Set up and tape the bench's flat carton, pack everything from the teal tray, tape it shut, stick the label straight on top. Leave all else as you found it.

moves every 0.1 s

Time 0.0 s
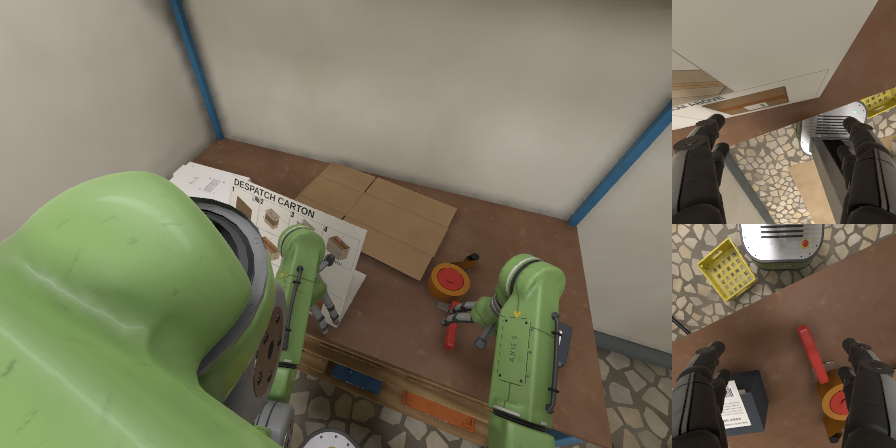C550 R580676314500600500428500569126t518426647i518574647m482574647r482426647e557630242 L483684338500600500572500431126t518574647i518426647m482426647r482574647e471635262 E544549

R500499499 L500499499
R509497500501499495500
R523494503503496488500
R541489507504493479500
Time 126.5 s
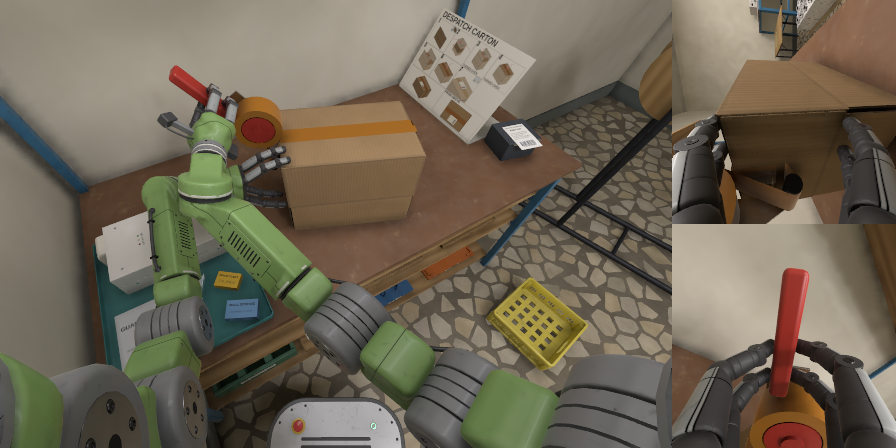C555 R436597393483501598569429513016t519486647i518518646m482511645r482480647e504611282 L466640380591519537482598494126t518574647i518426647m482426647r482574647e435629285 E500555

R499498499500500499500
Lm500516505
hold
hold
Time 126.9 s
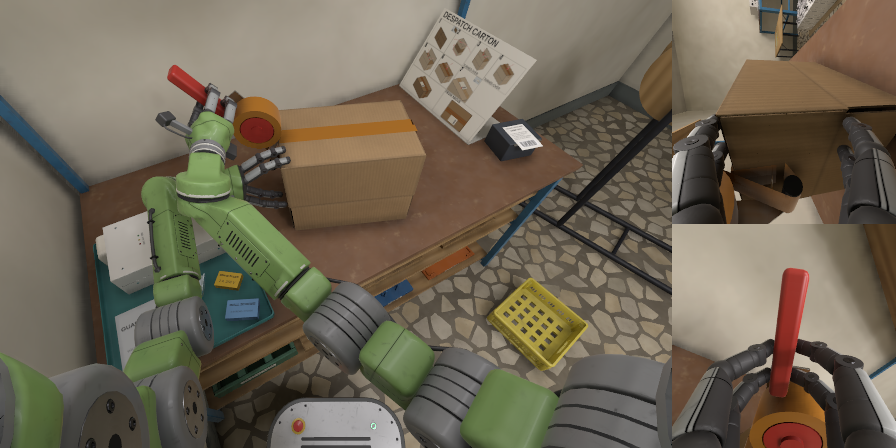C555 R435596393483501598569429513016t519486647i518517646m482511645r482479647e504611282 L466640380591519537482598494126t518574647i518426647m482426647r482574647e435629285 E500555

R503497503501501498500
R506496505501503498500e498493503
R508496505500503497500
R509497503500502497500
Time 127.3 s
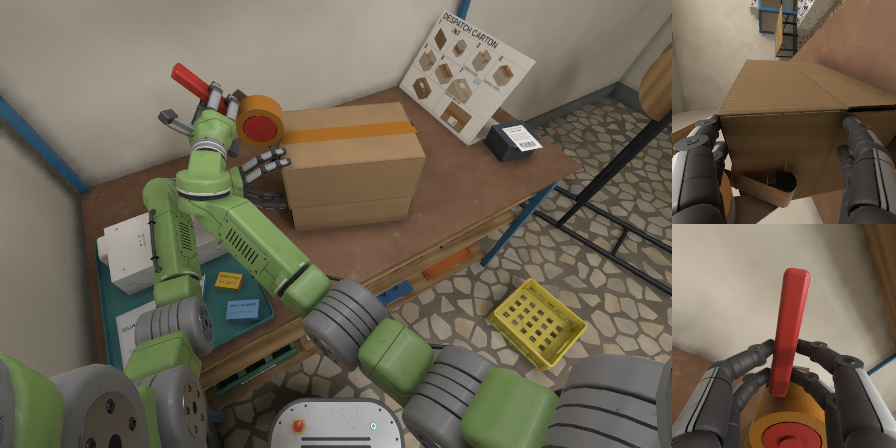C555 R437596394485501599568428511016t519486647i518518646m482511645r482479647e504610283 L466641380591519537482598494126t518574647i518426647m482426647r482574647e435629284 E500555

R511498503501502496500
R511499503501501495500
R510501502501501492500
R509503502501501490500
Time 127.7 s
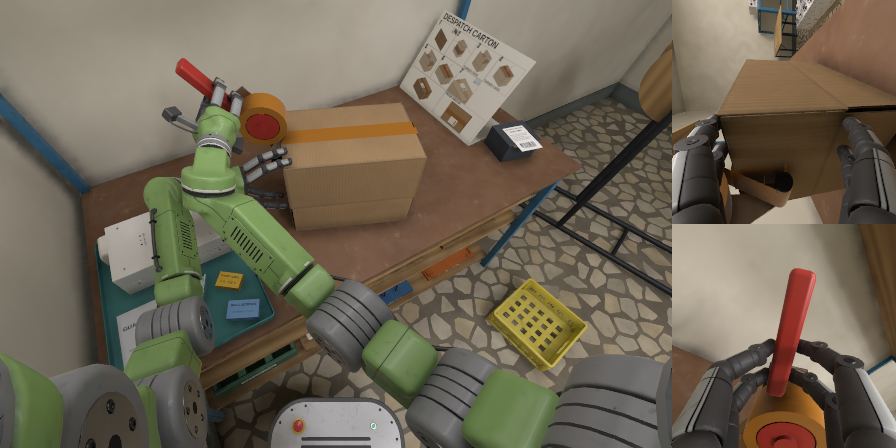C555 R439594395486500599565425509016t520486647i518518646m482509644r482477647e505611283 L467641380591520537481598493126t518574647i518426647m482426647r482574647e436629285 E500555

R509504503501501488500m500474485r500539481
R509504503501501488500
R507502502501501490500
Rm500477486 Lm500516504
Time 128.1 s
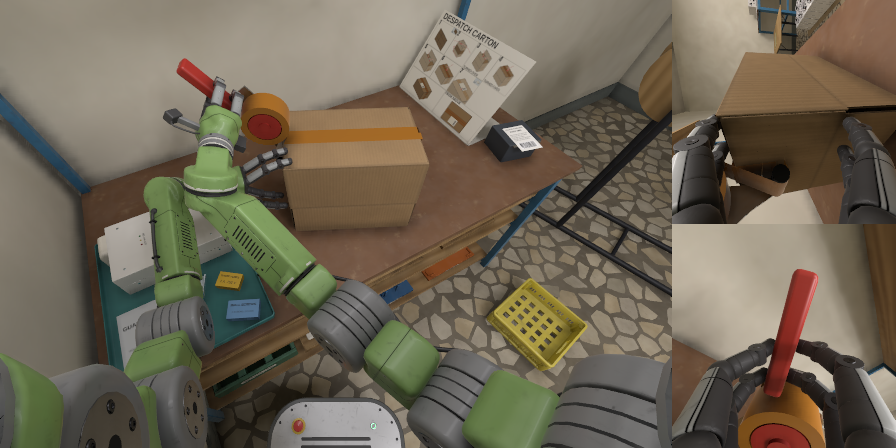C555 R441594395486500599559420508016t520486647i518518646m482507643r482475648e506611283 L467641380591520537481598493126t518574647i518426647m482426647r482574647e436629285 E500555

Li500525506
hold
R506503502500501495500
R509501502500501497500
R511500502500501499500
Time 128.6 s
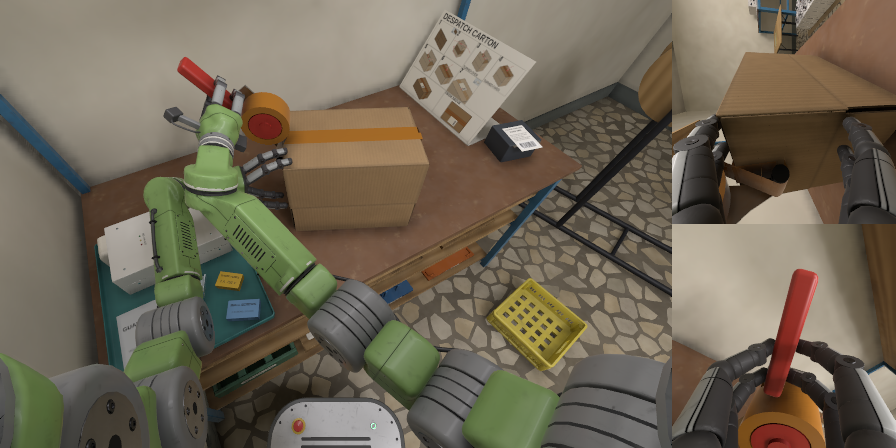C555 R441594395486500599561421508016t520486647i518518646m482508643r482475648e506611283 L467641380591520537481598494126t518574647i518426647m482427647r482574647e436629285 E500555

R513499502500500500500
R513500502500500500500 Lm500515505
R512501502499501499500
R511502502499501499500t499524487i500466483m500478487r500542480
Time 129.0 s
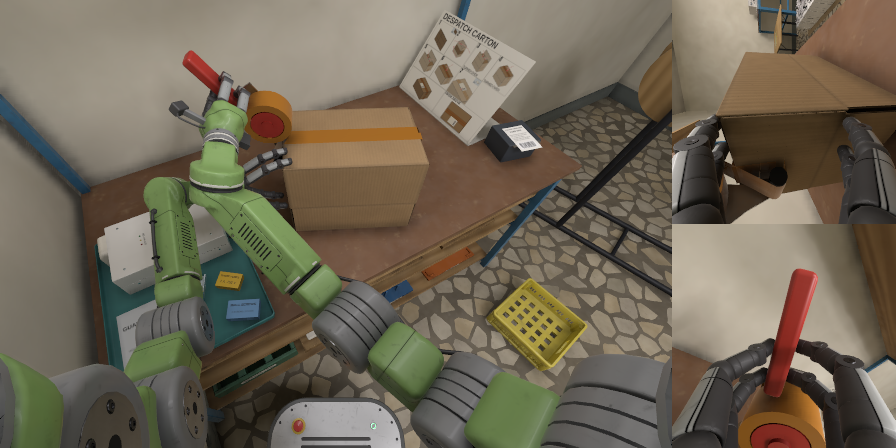C555 R443592395486499599566425509016t520486647i518518646m482508643r482475648e507611283 L467641380591520537481598493126t518574647i518426647m482426647r482574647e436629285 E500555

R510503502
hold
hold
Lm500514505
R504507502500501495500 Lm500514505
